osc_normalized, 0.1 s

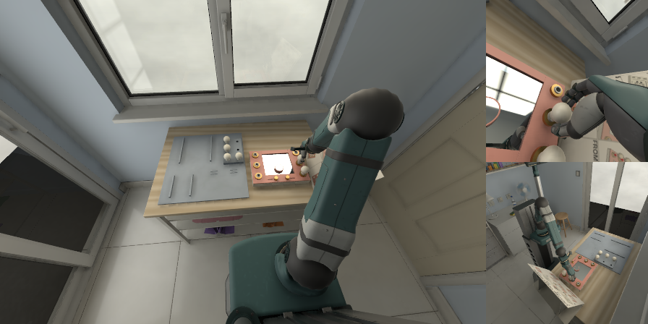R 548 -198 850, -5 -2 -100, 93 -36 -4, 47, tips 15 16 124, 24 78 126, 6 77 125. Base. Head -5 52. Camera 14 166 1528, 61 -6 -79, -9 -100 0

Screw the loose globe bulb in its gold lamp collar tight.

[0.003, -0.002, -0.001, -0.023, 0.163, 0.172, 0.03, 0.000, 0.000, 0.000, 0.000, 0.000, 0.000, 0.000, 0.000, 0.000, 0.000, 0.000, 0.000, 0.000, 0.000]
